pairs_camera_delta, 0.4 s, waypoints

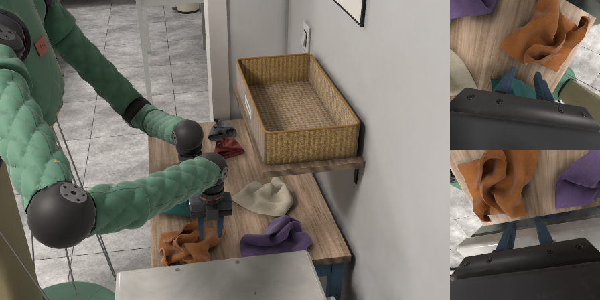R -40 227 1524, -2 85 52, 99 -6 13, 40. L -89 151 1656, 8 93 36, -96 16 -22, 39. Base. Camera 1871, -3 -85 -52

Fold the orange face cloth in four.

R: position x=-8 y=+35 z=+16 rotation rx=+0.0 ry=+0.2 rz=+0.1 | L: position x=+62 y=+39 z=+3 rotation rx=+1.4 ry=+11.8 rz=+9.7 | base forward=+0 left=+0 turn_left=+0.0
